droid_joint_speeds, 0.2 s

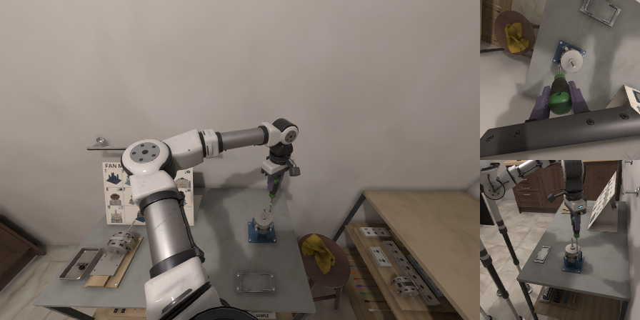R joints -23 108 87 105 71 88 -102, 652 -249 273, 0 0 -100, -35 94 0, 31. Torso joints 660. Base. Camera 255 -20 707, 79 -19 -58, -23 -97 0

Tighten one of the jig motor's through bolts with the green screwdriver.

[-0.01, 0.04, 0.03, 0.02, -0.03, -0.05, -2.25, 0.80, 0.003, 0.000, 0.000, 0.00]
